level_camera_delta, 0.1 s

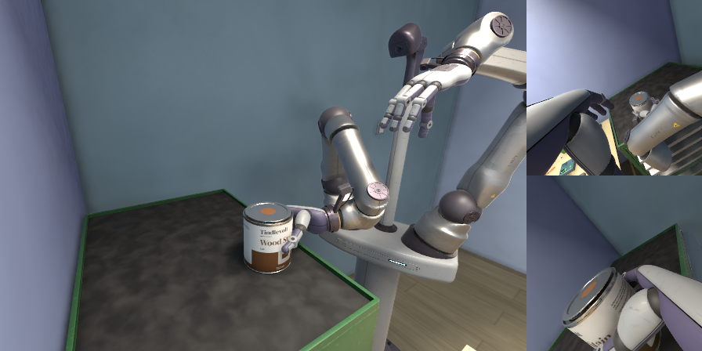R 12 284 475, -70 22 -68, -70 0 72, 102, tips 16 -6 136, 28 114 137, 5 111 138, -17 114 134. L 311 54 529, -21 98 1, 83 18 53, 106, tips 17 20 132, 29 -123 132, 5 -124 133, -18 -124 129. Camera 343, 0 29 96, 100 -1 0

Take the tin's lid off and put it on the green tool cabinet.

R499500500500500500486t501531504i498476504m500488500r501491500 L500500500t500500500i500500501m500500500r500500500
